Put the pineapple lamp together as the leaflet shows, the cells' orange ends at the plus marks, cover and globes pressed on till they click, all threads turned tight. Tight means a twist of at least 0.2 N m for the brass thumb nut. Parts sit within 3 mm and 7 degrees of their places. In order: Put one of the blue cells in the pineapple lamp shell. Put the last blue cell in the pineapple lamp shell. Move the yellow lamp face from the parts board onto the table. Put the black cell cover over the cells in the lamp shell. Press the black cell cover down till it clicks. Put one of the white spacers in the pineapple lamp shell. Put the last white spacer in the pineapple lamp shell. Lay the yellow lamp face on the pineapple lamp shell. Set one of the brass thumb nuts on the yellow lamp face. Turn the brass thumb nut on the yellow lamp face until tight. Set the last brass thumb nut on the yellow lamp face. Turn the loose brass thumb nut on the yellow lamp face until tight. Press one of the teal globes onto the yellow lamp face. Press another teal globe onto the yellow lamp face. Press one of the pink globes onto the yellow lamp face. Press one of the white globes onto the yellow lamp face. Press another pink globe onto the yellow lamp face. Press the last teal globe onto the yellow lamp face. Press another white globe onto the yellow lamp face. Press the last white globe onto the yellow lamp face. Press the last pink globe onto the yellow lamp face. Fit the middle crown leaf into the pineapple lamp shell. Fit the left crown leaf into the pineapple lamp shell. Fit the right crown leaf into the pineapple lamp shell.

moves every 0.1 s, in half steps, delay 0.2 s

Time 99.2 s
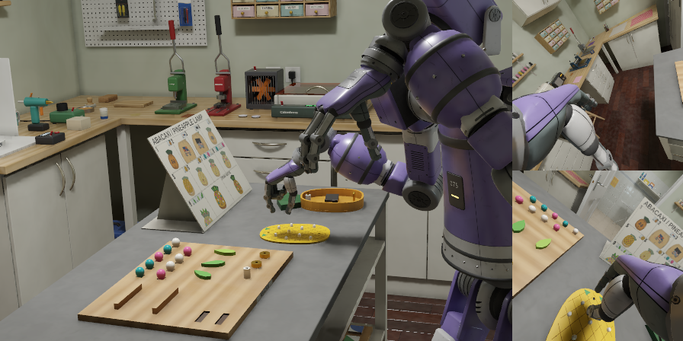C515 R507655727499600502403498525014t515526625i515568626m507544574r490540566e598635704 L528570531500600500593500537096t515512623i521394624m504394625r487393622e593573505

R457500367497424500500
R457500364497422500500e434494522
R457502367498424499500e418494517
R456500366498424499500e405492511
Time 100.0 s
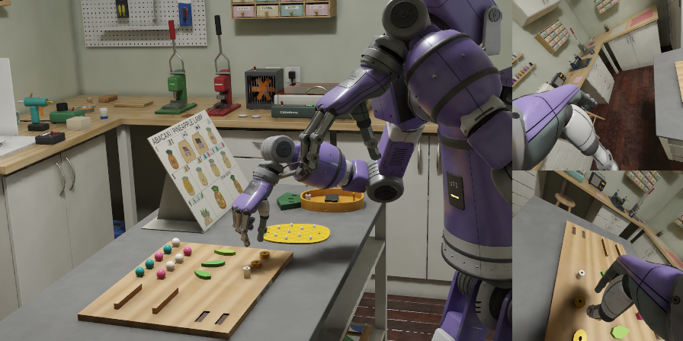C515 R491655677500600501427500431014t515526625i515568626m507544574r490540566e574632712 L528570531500600499593500537096t515512623i521394624m504394625r487393622e593573505

R481522447499470502500
R491518475499486502500
hold
hold
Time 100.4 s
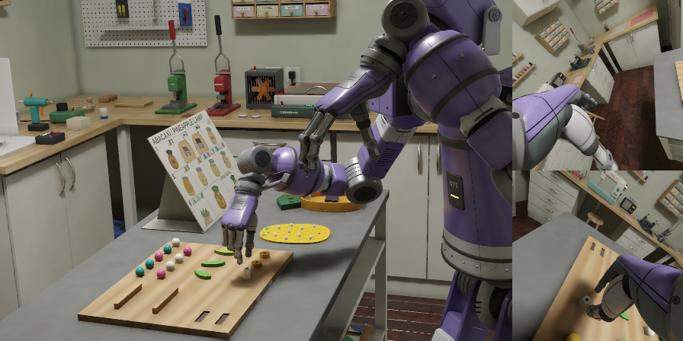C515 R485659659500600501456501410014t515526625i515568626m507544574r490540566e559631708 L528570531500600500593500537096t515512623i521394624m504394625r487393622e593573505

R498500499500500500500
hold
hold
R506512499
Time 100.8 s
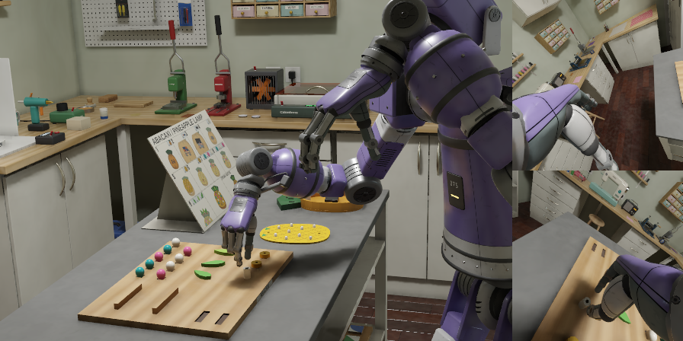C515 R485659659499600500457500410014t515526625i515568626m507544574r490540566e558631708 L528570531500600500593500537096t515512623i521394624m504394625r487393622e593573505

R511524499498500499500
R511534499
R506530499
R501522498
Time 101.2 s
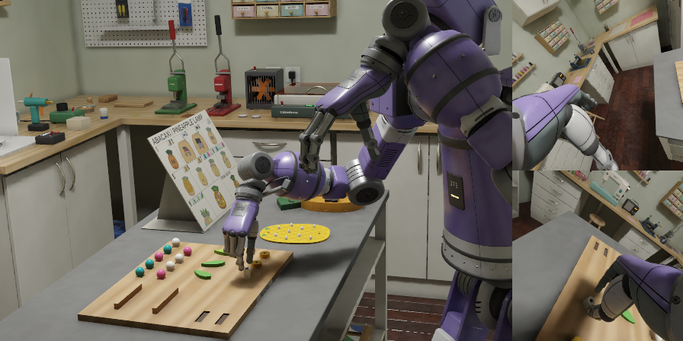C515 R486662658500600500457500410014t515526625i515568626m507544574r490540566e560631707 L528570531500600500593500537096t515512623i521394624m504394625r487393622e593573505

R500508500
hold
hold
hold
hold
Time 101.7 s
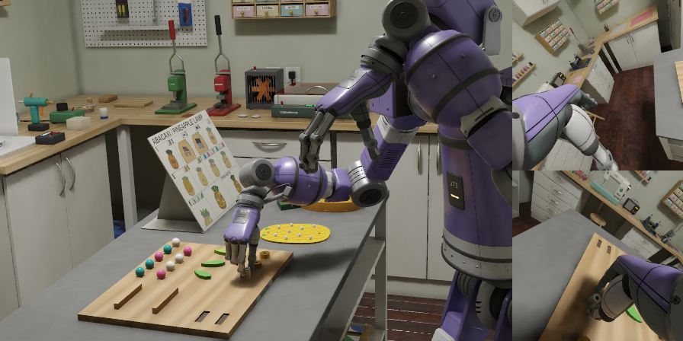C515 R487666658500600500457500410014t515526625i515568626m507544574r490540566e561632707 L528570531500600500593500537096t515512623i521394624m504394625r487393622e593573505

R500498500
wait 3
Rt500507500i500495500
hold
Rt500506500i500494500
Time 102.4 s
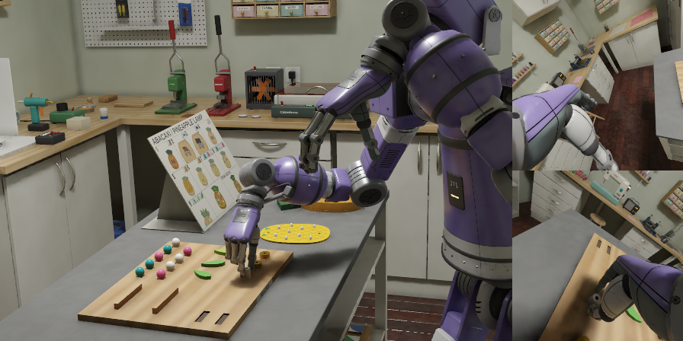C515 R487666658500600500457500410014t515526625i515568626m507544574r490540566e561632707 L528570531500600500593500537096t515512623i521394624m504394625r487393622e593573505

Rt500506500i500494500
Rt500506500i501494500
Rt500503499i501497499
Rt500507497i501493497m500500499r500500499
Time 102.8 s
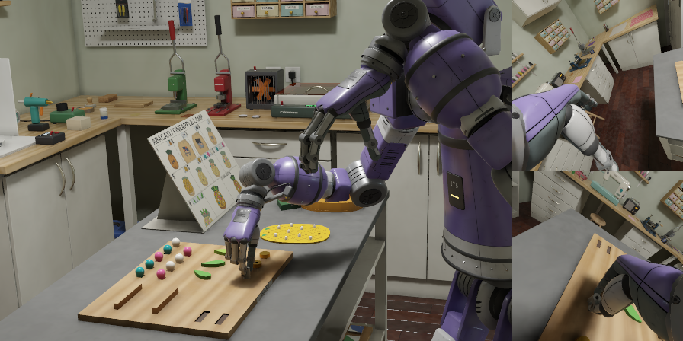C515 R487666658500600500457500410004t515533625i515561626m507544574r490540566e561632707 L528570531500600500593500537096t515512623i521394624m504394625r487393622e593573505

Rt501511496i501489496m500500497r500500497
Rt502513496i502488496
Rm500500497r500500497
Rm500500497r500500497
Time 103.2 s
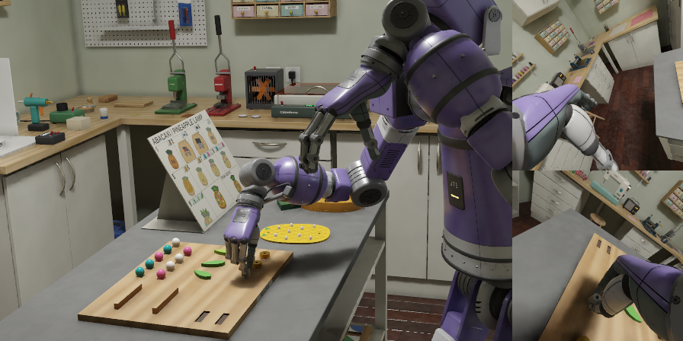C515 R487666658500600500457500410002t515534625i516560625m507544573r490540565e561632707 L528570531500600500593500537096t515512623i521394624m504394625r487393622e593573505

Rm500500497r500500497
hold
R500490500m500500497r500501497
R500470503
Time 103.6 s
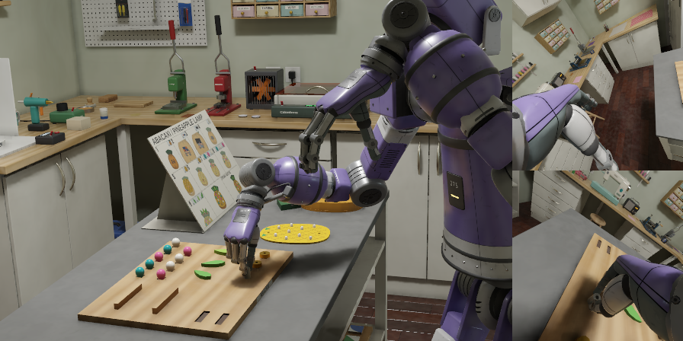C515 R487666658500600500457500410002t515535625i516560625m507544569r490540560e561632707 L528570531500600500593500537096t515512623i521394624m504394625r487393622e593573505

R509452517500508500500m500500497r500501497
R525446545500522500500
R541454573501536498500t503512496m500500497r500501498e565496534
R553468595501544498500e592500529
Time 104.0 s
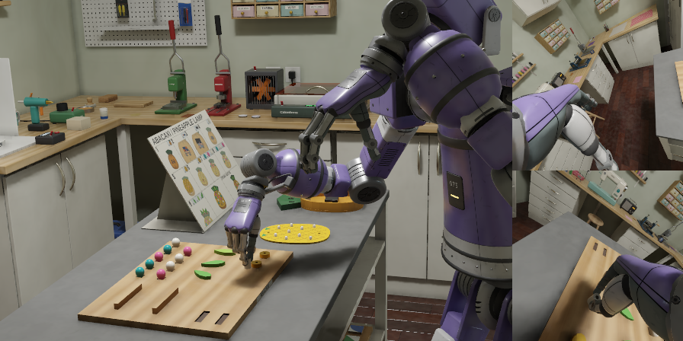C515 R488659660500600500453500412002t515535625i516560625m507544565r490541557e561631709 L528570531500600500593500537096t515512623i521394624m504394625r487393622e593573505

R561484610500552500500e610502518
R563494614500554500500e617500506
R565500618501556498500e615498494
R567500619501558498500e608496483
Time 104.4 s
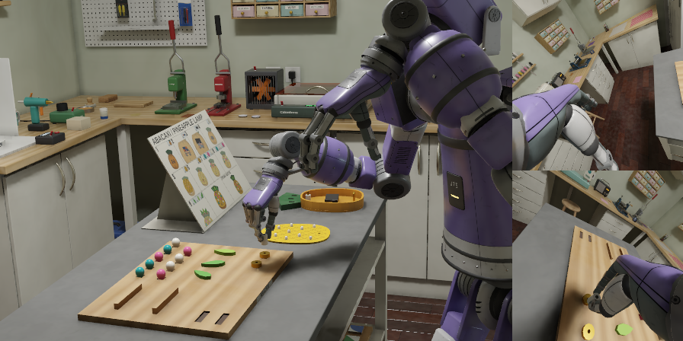C515 R499653680500600499427499431002t516535624i516560625m507544563r490542556e579630714 L528570531500600500593500537096t515512623i521394624m504394625r487393622e593573505

R567504619501558498500e601496475
R567502619501558498500e589494471
R565502618501556498500e575492470
R565502618501556498500e564492471
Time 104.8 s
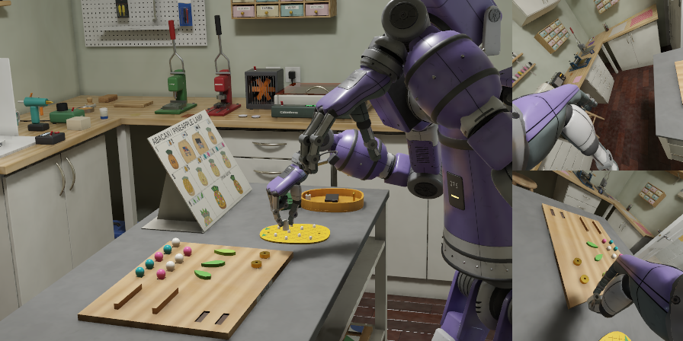C515 R513653704500600499406500466002t516535624i516560625m507544563r490542556e601630711 L528570531500600500593500537096t515512623i521394624m504394625r487393622e593573504

R566502620501556498500e552494472
R565502618501556498500
R567502619500558500500
R567502619500558500500
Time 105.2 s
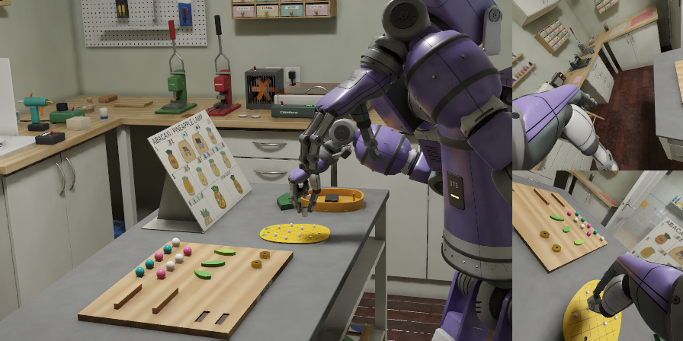C515 R526653728500600499400500504002t516535624i516560625m507544563r490542556e614628706 L528570531500600500593500537096t515512623i521394624m504394625r487393622e593573505

R565502618501558498500
R567502619501558498500
R565502618501556498500
R567502619503556500500
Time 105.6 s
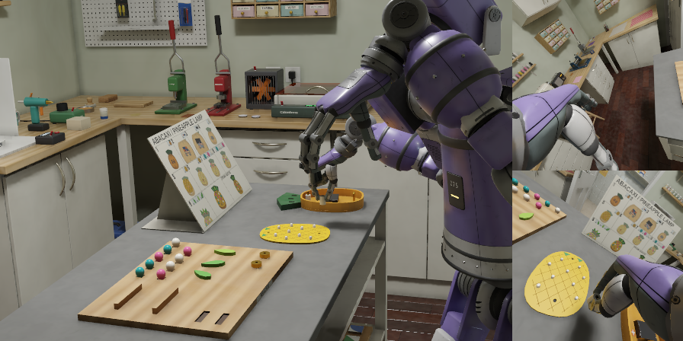C515 R540653752500600499410500544002t516535624i516560625m507544563r490542556e619627703 L528570531500600500593500537096t515512623i521394624m504394625r487393622e593573505

R562502615503556500500e481500518
R563504614501556498500e474500523
R558508607501552498500
R554512599501548498500
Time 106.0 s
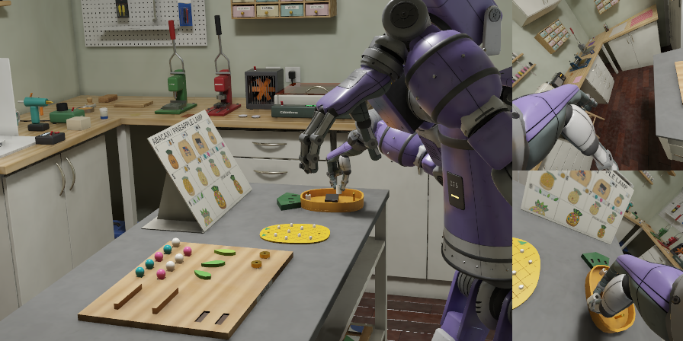C515 R553653776499600499434500575002t516535624i516560625m507544563r490542556e618626706 L528570531500600500593500537096t515512623i521394624m504394625r487393622e593573505

R542518579501538498500
R529522556501528498500
R517522534503516500500
R507512513503508500500
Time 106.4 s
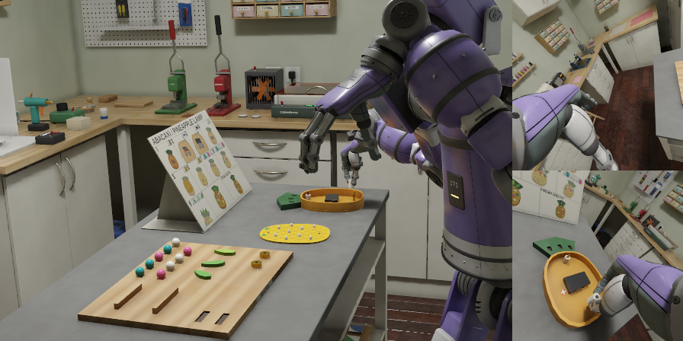C515 R564655795500600499460501592002t516535624i516560625m507544563r490542556e613625712 L528570531500600500593500537096t515512623i521394624m504394625r487393622e593573505

hold
hold
R498502499
hold
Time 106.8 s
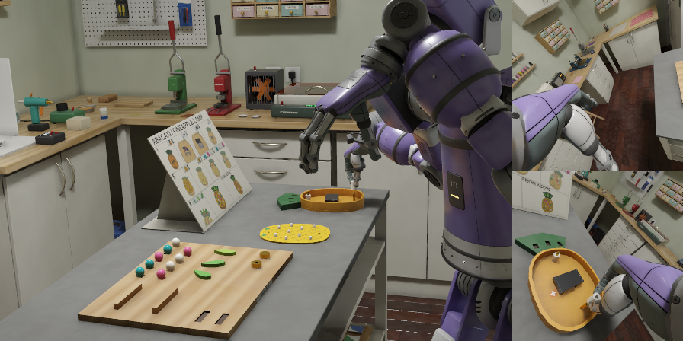C515 R566657798500600500465500594002t516535624i516560625m507544563r490542556e612625712 L528570531500600500593500537096t515512623i521394624m504394625r487393622e593573505

hold
R497502500
Rt503512496m500501500r500501500
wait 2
R501502498
